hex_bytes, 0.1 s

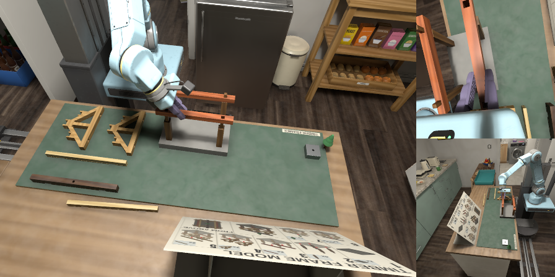R -52 560 497, 56 82 -8, -13 0 -99, 17. Camera 727, 3 80 60, 100 -4 0

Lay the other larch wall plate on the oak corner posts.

7EC7FE81A800800800FFF
